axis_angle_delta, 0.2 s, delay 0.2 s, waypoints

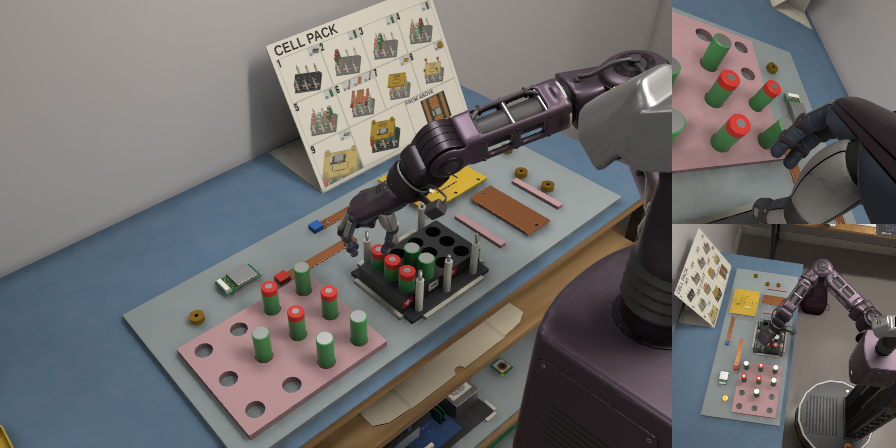R 498 -91 991, 1 2 -100, 71 70 2, 33, tips 12 17 105, 20 63 105, 5 62 105, -9 34 55, -19 34 49. Base. Camera -83 443 1708, 59 -48 -65, -66 -75 -4

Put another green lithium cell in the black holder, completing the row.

position: 1.7 15.5 -1.4; rotation: 0.48 -0.69 -0.54 0.9; gripper: 3.4; thumb: 0.0 0.0 0.0; index: 0.0 0.1 0.0; middle: 0.0 0.0 0.0; ring: 0.0 0.0 0.0; little: 0.1 0.0 -0.1
base: 0.0 0.0 0.0
